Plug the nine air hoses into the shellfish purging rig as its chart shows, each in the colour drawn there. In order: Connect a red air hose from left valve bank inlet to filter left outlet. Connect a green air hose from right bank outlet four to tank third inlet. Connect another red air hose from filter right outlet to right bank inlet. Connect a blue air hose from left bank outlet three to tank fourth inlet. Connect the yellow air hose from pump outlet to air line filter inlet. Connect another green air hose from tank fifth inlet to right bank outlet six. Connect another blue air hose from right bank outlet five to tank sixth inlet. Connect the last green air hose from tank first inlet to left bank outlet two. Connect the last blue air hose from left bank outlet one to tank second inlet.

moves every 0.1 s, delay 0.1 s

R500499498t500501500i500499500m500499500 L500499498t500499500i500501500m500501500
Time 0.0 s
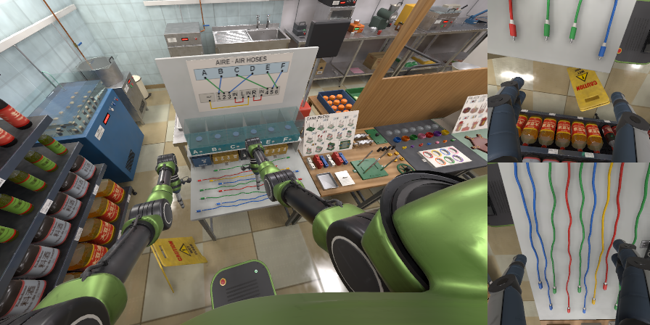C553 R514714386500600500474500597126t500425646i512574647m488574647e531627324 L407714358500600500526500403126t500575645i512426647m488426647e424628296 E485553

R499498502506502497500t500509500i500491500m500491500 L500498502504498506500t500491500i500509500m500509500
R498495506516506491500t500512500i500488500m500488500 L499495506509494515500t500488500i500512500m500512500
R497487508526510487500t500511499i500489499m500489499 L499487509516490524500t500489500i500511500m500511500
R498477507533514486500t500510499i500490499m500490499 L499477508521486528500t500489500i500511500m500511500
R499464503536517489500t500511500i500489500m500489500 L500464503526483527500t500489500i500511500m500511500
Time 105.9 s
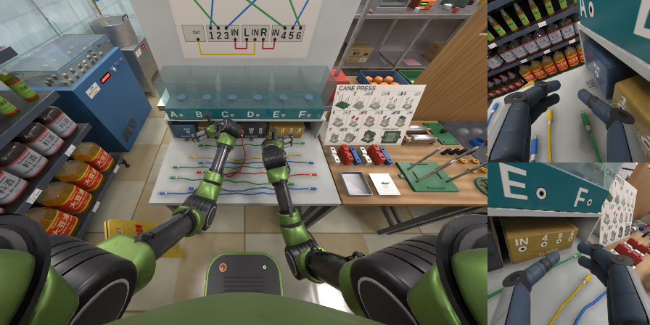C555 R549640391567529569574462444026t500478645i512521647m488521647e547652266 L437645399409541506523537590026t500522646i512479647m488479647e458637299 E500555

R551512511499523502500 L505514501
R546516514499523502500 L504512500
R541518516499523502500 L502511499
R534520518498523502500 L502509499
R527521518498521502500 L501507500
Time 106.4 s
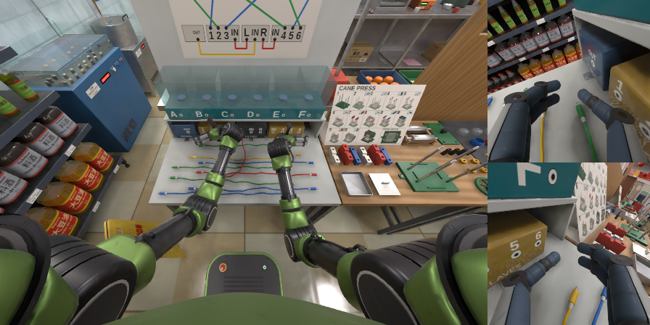C555 R570647397585532542552463423026t500478645i512521647m488521647e547649277 L438651399409541506523537590026t500522646i512479647m488479647e459637299 E500555

R519518515499517502500 L501505500
R512514511499512501500 L501504499
R506508505
hold
hold
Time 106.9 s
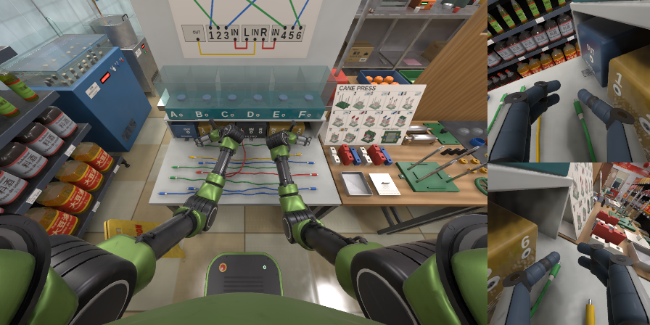C555 R577654401591534523536462415026t500478645i512521647m488521647e546644289 L439654399409541507523537590026t500522646i512479647m488479647e459637298 E500555

L499499499
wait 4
R499498499 L500499499
hold
hold
R497507503501501500500t500502499i500498499m500498499 L502506501t500497499i500502499m500502499
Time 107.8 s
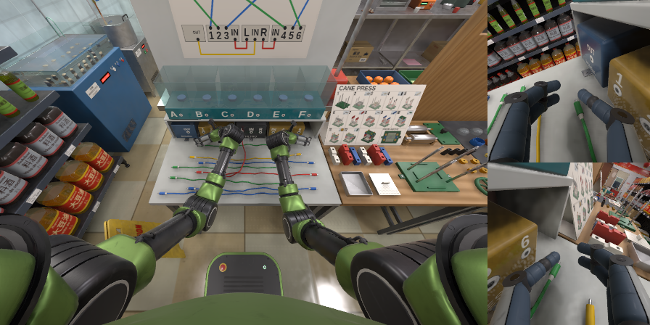C555 R577653401591534523536462415026t500478645i512521647m488521647e546644289 L439654399409541507523537590026t500522646i512479647m488479647e459637299 E500555

R495514505502503500500t500506498i500494498m500495498 L504512502500501500500t500487495i500509497m500509497
R494520506t500502499i500497499m500498499 L506517503t500496499i500502500m500502500
R495519505501502501500t500506499i500495499m500495499 L506518502t500489496i500509498m500509498
R497517502t500497501i500503501m500502501 L504517501501501500500t500503502i500499501m500499501
R499513500i500503501 L502515500t500495499i500505499m500505499
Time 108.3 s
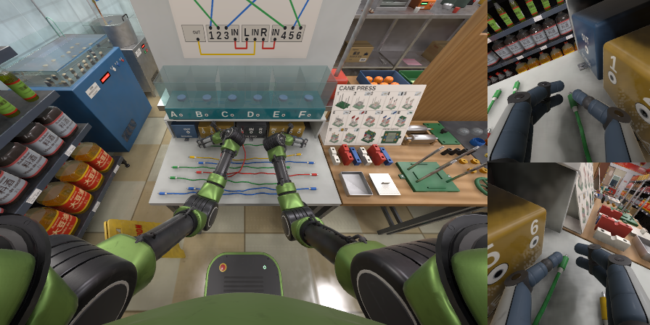C555 R576660404592534521534463413016t500483644i512516645m488517645e545643291 L441659400409541507524538590009t500512642i512486645m488486645e459637299 E500555

R500508499 L501513500t500506503i500497502m500497502
Rt500498501 L500511499t500504502
hold
hold
Lt500504501
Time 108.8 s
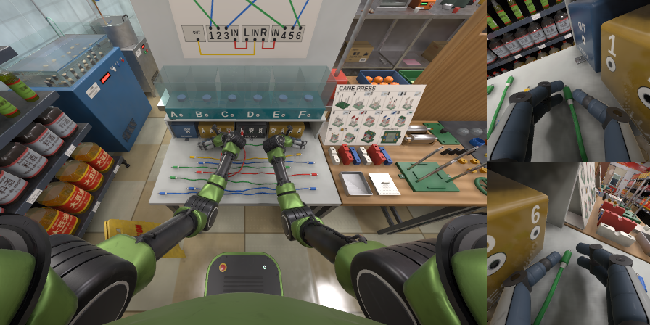C555 R575663404591535521534464413024t500479645i512520646m488520646e545643292 L441664401409540508524536590014t500515645i512484647m488484647e459637299 E500555

hold
Lt500505502
Rt500504500i500497500m500497500 Lt500506502
Rt500507498i500495499m500496499
Rt500516493i500488496m500488496 Lt500507502
Rt500524488i500480492m500481492
Rt500499501i500500501m500500501 Lt500508503
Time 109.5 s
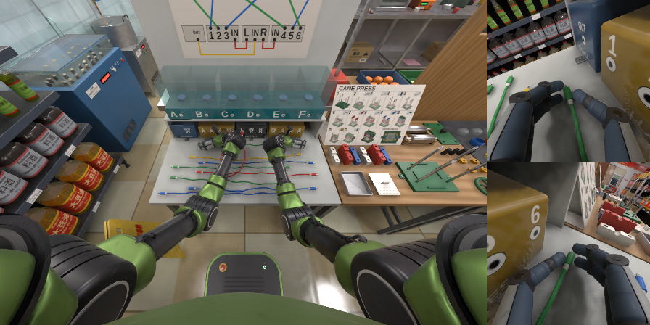C555 R575663404591535521534464413005t500490641i512511644m488512644e545643292 L441663401409540508524536590014t500515645i512484647m488484647e459637299 E500555

Rt500497503i500502502m500500501
Ri500505502m500501501 Lt500509503
Rt500490504i500507502m500505502 Lt500509502
R500503499t500488504
R500505499t500488504 Lt500510502
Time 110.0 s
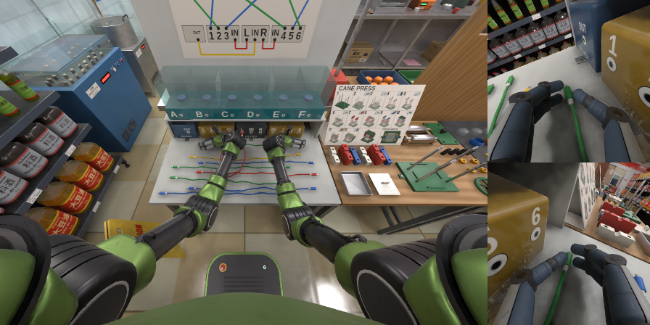C555 R575663404591535521534464413010t500487644i512513645m488514646e545643292 L441663401409540508524536590015t500515645i512484647m488484647e459637299 E500555

R500505499t500495502
Rt500499500 Lt500511503
Rt500499500
hold
Lt500511503
hold
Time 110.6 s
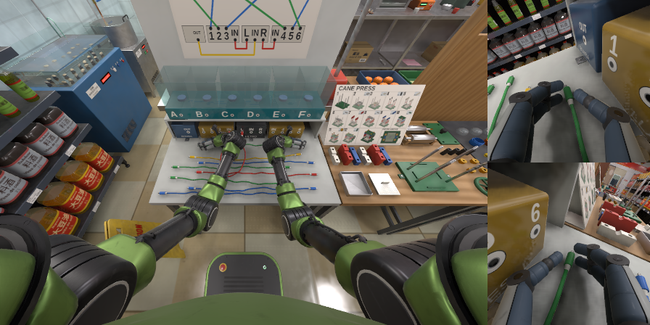C555 R576663405591534522534464413017t500483645i512516646m488516646e545643292 L441663401409540508524536590016t500516645i512484647m488484647e459637299 E500555

R499503499
R499500499 Lt500512503
R498498499t500498501
R498499499
R497502499
R498503500
Lt500513503
hold
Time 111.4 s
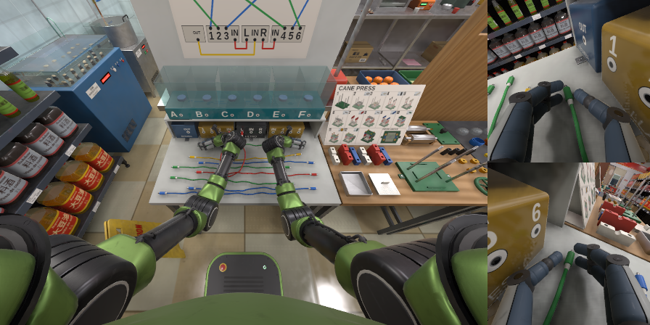C555 R575663404591534521534464413017t500482646i512516646m488516646e544643292 L441663401409540508524536590016t500517645i512484647m488484647e459637299 E500555

hold
Lt500499501i500496500m500517494
Lt500480495
Lt500481494
Li500499500m500516492
Lt500487495m500520490
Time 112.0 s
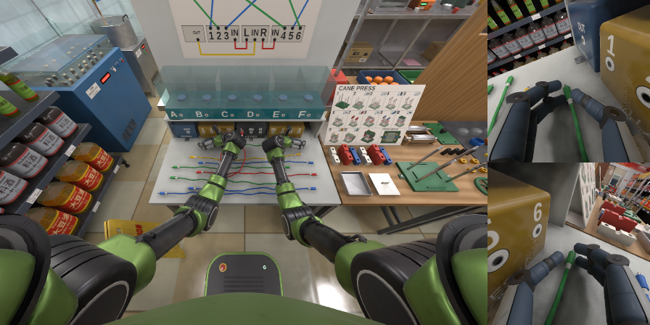C555 R575663404591534521534464413016t500484645i512516646m488516646e544643292 L441664402409540509525536590009t500511645i512481647m488490645e460637299 E500555

Lm500521489
Rt500497501 Lt500488495
hold
Rt500496501
hold
hold
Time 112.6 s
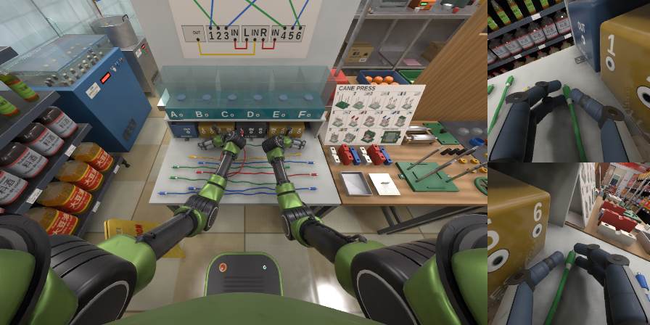C555 R575663404591534521534464413016t500483645i512516646m488516646e544643292 L441664401409540508525537590008t500510645i512480647m488490645e459637299 E500555

Rt500501500i500504500m500483494
Rt500519494
Ri500503500
Rm500484493
Rm500480490
Rt500511496
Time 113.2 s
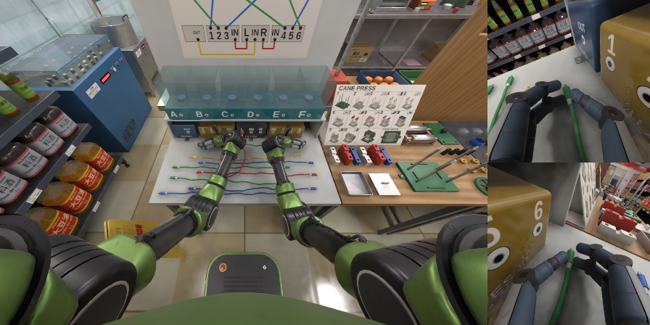C555 R575664404591534521534464413008t500491644i512520646m488511645e544643292 L441664401409540508524537590008t500510645i512480647m488490645e460637299 E500555

hold
hold
hold
L499502498t500494498m500511496
L499501498t500501500m500501500
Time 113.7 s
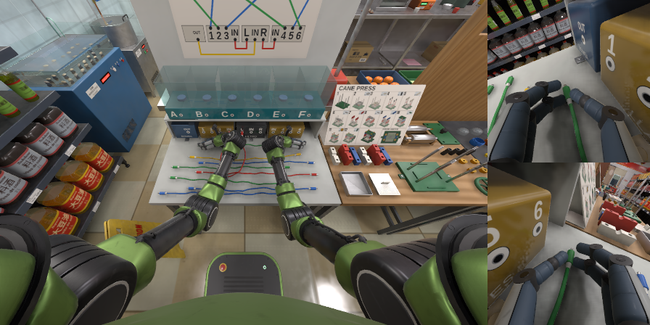C555 R575664404591534521534463413008t500490645i512520646m488511645e544643292 L441664401409540508525537590008t500510645i512480647m488490645e460637299 E500555

L499500498t500501500i500498500m500499500
Lt500502500i500497500m500497500
L499499499i500499500
Li500502500
L499500499i500504500
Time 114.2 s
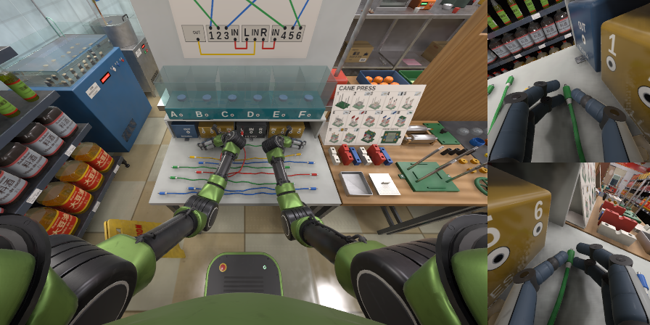C555 R575664404591534521534463413008t500490645i512520646m488511645e544643292 L441663401409541508525537590013t500513646i512478647m488487645e460637299 E500555

L499501499t500501500i500504500
L500502499t500502500
L500503499
L500503499t500502500
hold
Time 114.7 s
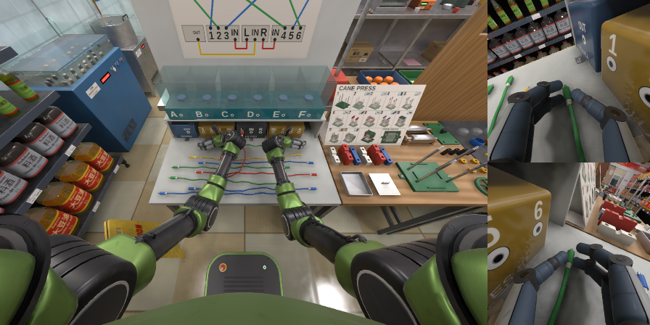C555 R575664404591534521534463413008t500490645i512520646m488511645e544643292 L441664401409540508524537590011t500513645i512483647m488486645e459637299 E500555

hold
Lt500498501i500498500m500516495
Lt500481493m500517493
Li500498500m500518491
Lt500484493m500519491
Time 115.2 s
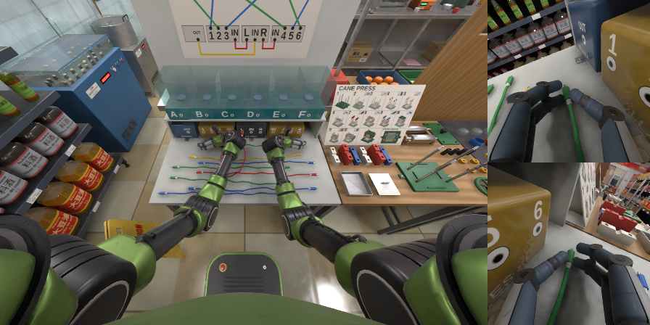C555 R575664404591534521534463413008t500490645i512520646m488511645e544643292 L441664401409540508524537590007t500508644i512481647m488488645e459637299 E500555

Lt500487494m500520490
Lt500488494
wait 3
L500497498t500488495
L500491497
L500487495
L500485492
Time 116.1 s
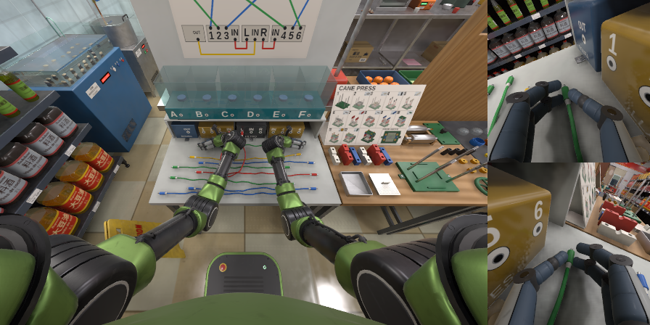C555 R575664404592534521534463413008t500490645i512520646m488511645e545643292 L441663401409541508525537590007t500508645i512481647m488487645e460637299 E500555

L500493490
L499501490
L499508493
L499510495
L500508497
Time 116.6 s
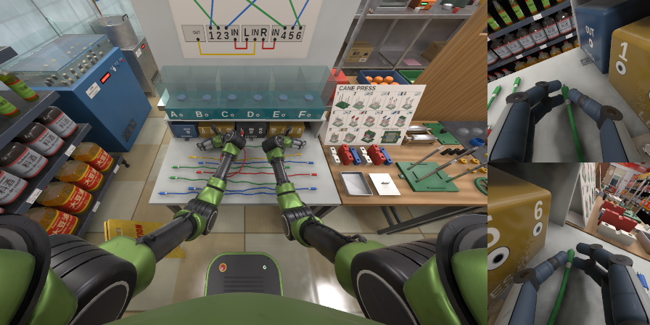C555 R575664404591534521534463413008t500490645i512520646m488511645e544643292 L441661398409541508525537590007t500508645i512481647m488487645e459639296 E500555

hold
hold
hold
Lt500491496m500515493
L500500499t500497499m500505498
L500501499t500501500i500499500m500499500
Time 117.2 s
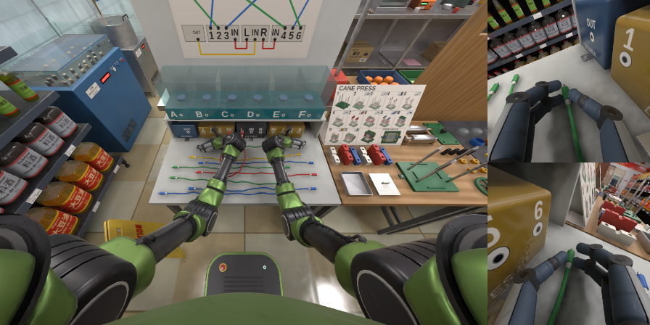C555 R575664404591534521534463413008t500490645i512520646m488511645e545643292 L441663397409541508524537590007t500508645i512481647m488487645e459639295 E500555

L500502500t500502500i500497500m500498500
L499503500t500503500m500498500
Li500500499
L499502499i500503500
Li500504500
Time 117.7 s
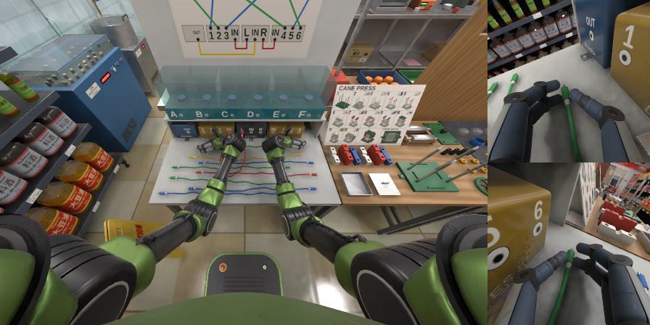C555 R575664404591534521534463413008t500490645i512520646m488511645e544643292 L441664397409541508524537590012t500510644i512479647m488484646e459639296 E500555

hold
Lt500503500
hold
Lt500504501
hold
Lt500504502
Lt500502502i500498500m500510500
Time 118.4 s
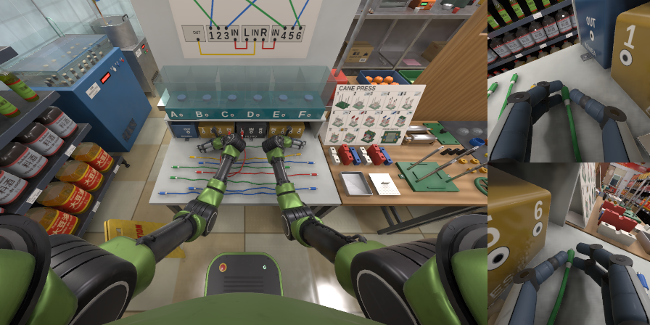C555 R575664404591534521534463413008t500490645i512520646m488511645e544643292 L441664398409541508524537590010t500510644i512483647m488483646e459639296 E500555

Lt500492498m500516495
Lt500482492m500517493
Lt500483493m500518492
Lt500487494
Lt500490495m500520491
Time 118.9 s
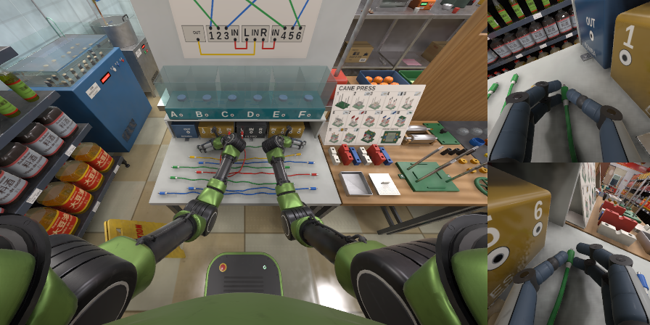C555 R575664404591534521534463413008t500490645i512520646m488511645e544643292 L441664398409540508524537590005t500505643i512481647m488484647e459639296 E500555

hold
Lt500491496
hold
hold
R500493497 L500495497
R500486494 L500488495
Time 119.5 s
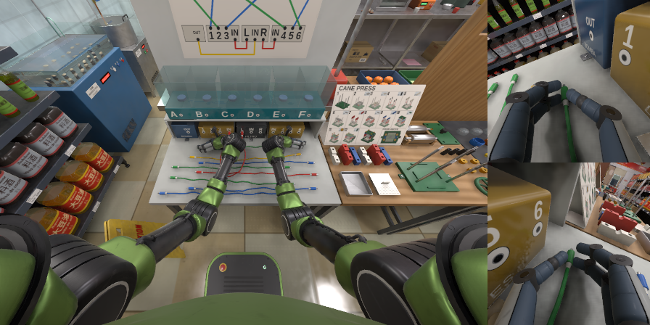C555 R575664404591534521534463413008t500490645i512520646m488511645e544643292 L441664398409540508524537590005t500505643i512481647m488484646e459639296 E500555

R500477487 L500480489
R500473478 L499475482
R500471463 L499472469
R500472450500501499500 L499472458
R499479439500502499500 L500477447500501500500
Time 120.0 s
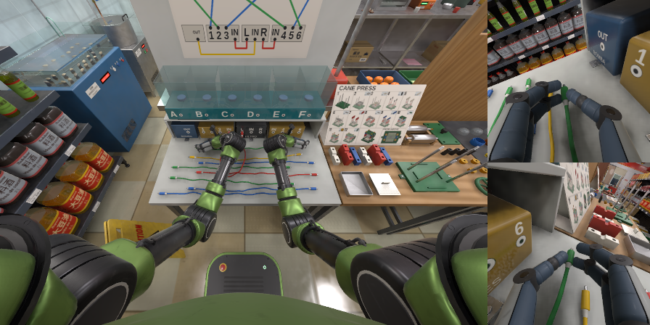C555 R575654395591535521534464413008t500490645i512520646m488511645e545646286 L441655390409541508525537590005t500505643i512481647m488484646e458642291 E500555

R499486434500503499500 L500483440
R499493431500503500500 L500490436500502501500
R500495430500504500500 L500494435
R499497429500504500500 L500496435499502501500
R499497430500504499500 L500496435499502500500
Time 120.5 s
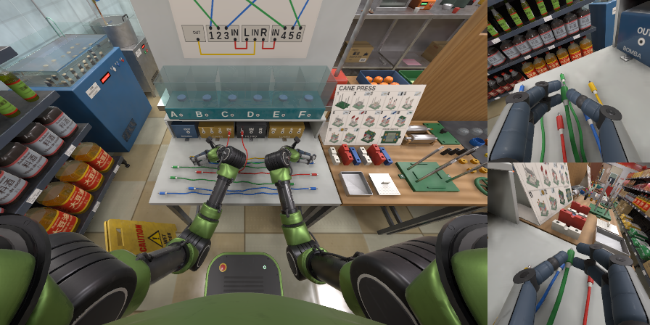C555 R574649368592535519532464412008t500490645i512520646m488511645e548652265 L441650365409541511527536589006t500505643i512481647m488484646e453650273 E500555

R499497432500504499500 L499496438
R499497437 L499497443500501500500
R500497449500503500500 L500498455
R500499463 L500499467500501501500
R500499479 L500499481
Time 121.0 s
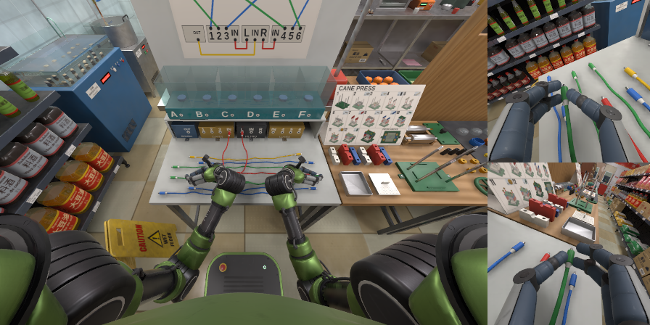C555 R574648342593535515528464411008t500490645i512520646m488511645e554654244 L441648342410541514530537588005t500505643i512481647m488484646e445654254 E500555

hold
hold
R500500499500501499500
hold
hold
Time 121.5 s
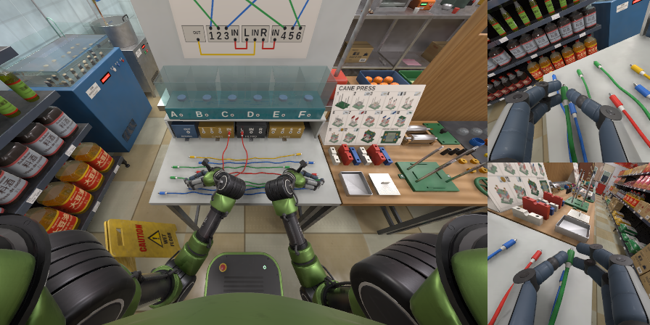C555 R574648338593534514527464411008t500490645i512520646m488511645e555654240 L441648339410540514530537588005t500505643i512481647m488484646e443654250 E500555

hold
R498495502500497500500 L503495503500503500500
R496490506500493500500 L506490507500507500500
R494482513500487500500 L511482513500512500500
R492478518500482500500 L514477517500517500500
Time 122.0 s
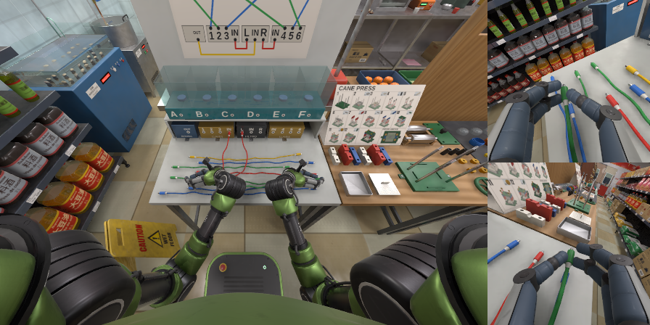C555 R573646340592534518531463412008t500490645i512520646m488511645e555654240 L443646340410540518534537586006t500505643i512481647m488484646e443654250 E500555

R489476523500478500500 L518473522501521500500
R487477526500476500500 L521472525501523501500
R486479528500475499500 L523473528501523501500
R486483529500475499500 L524476529500524501500
R486487530500475499500 L525479530500524500500
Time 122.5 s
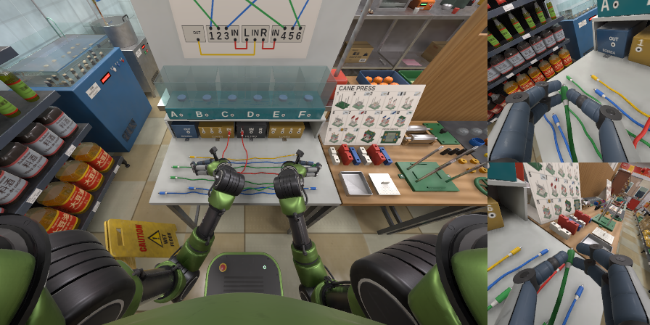C555 R568637351582534546557463427008t500490645i512520646m488511645e555654240 L451635352419540544558537572005t500505643i512481647m488484646e445654254 E500555

R485490531500475500500 L526481531500524500500
R485493532500475500500 L526482532501524500500
R485496533500475500500 L526484532501524501500
R485501533500475499500 L526486532501524501500
R485503533500475499500 L525488532500524501500
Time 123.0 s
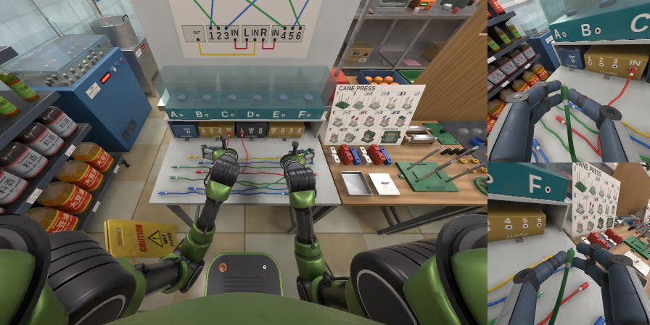C555 R561634366560534572579462452008t500490645i512520646m488511645e553654244 L463628366439539569579538548006t500505643i512481647m488484646e449653260 E500555

R486506532500475499500 L525489532500524500500
R486508532500475500500 L524491532500524500500
R487511532500475500500 L523492532500524500500
R487514532499475500500 L522494532500524500500
R489516531499475499500 L520495531501524500500
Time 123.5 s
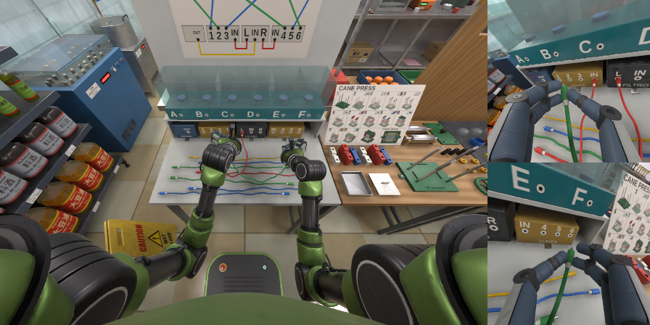C555 R555638380531533589591461483008t500490645i512520646m488511645e552654251 L474624380467539586590539518006t500505643i512481647m488484646e451652268 E500555

R489518531499475500500 L518496530501523500500
R490522531500477500500 L517496531501521500500
R490525532500481500500 L516497532500518500500
R492524531500487500500 L513499532500512500500
R494520529 L510502530
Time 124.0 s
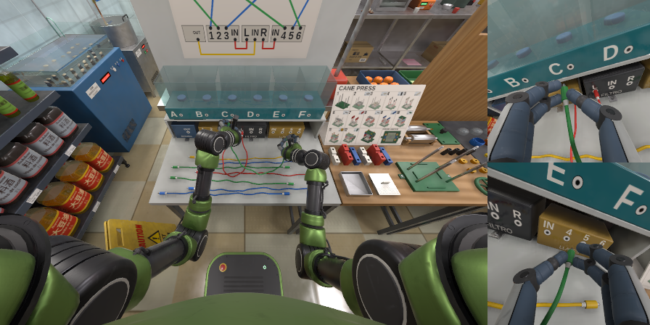C555 R550647394501534594591460514008t500490645i512520646m488511645e554653263 L483623394494538592592539490006t500505643i512481647m488484646e451649278 E500555

R497514526 L505504526
R499509521 L502504521500501500500
R499504514 L500502513
hold
hold
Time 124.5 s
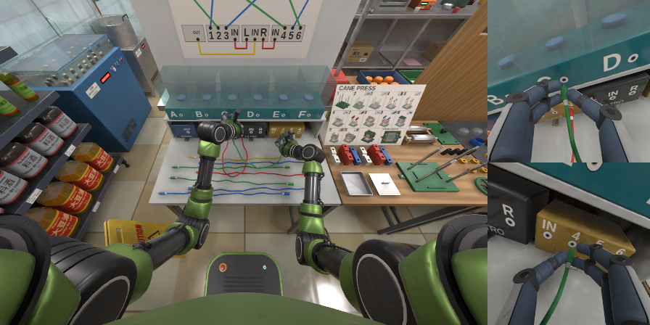C555 R549652404497534594590461517008t500490645i512520646m488511645e555651272 L485624404497538592591539486006t500505643i512481647m488484646e452645286 E500555

hold
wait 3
R500500500500500501500 L499500500499500498500
R501499501499499503500 L499499502498500496500
R502500504498498506500 L499499504496501494500
R502499505497497508500 L498499506495501492500
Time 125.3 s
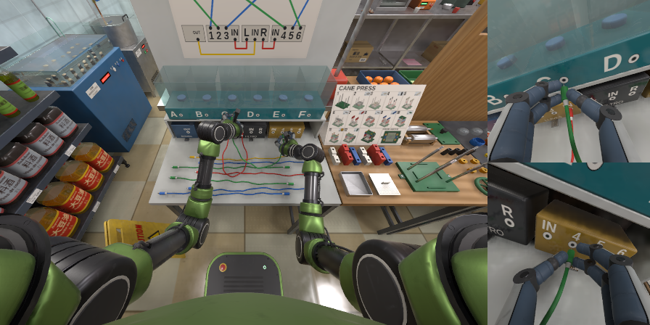C555 R549653405497535594591462517008t500490645i512520646m488511645e555651273 L485624405498539592592537486006t500505643i512481647m488484646e452645287 E500555

R502500505497497508500 L499499505495501492500
R501500504498498508500 L498499504496501492500
R501499504499499510500 L498498504498501490500
R501499505500500510500 L498498505499500490500
R500499505500500498500 L500499506500500502500
